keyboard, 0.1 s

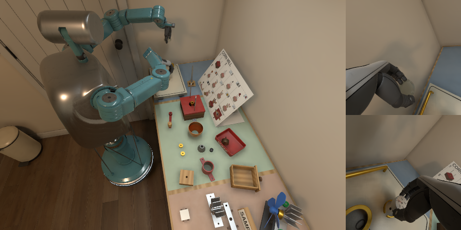R -77 798 965, 0 100 0, 91 0 41, 34, tips 15 21 124, 21 71 125, 3 71 125. L -56 598 1076, 0 100 0, -24 0 -97, 42, tips 15 -18 125, 21 -74 126, 4 -75 125. Base. Camera 1666, -3 81 59, 100 4 0

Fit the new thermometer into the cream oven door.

R> f3 w1 x15 L> x15
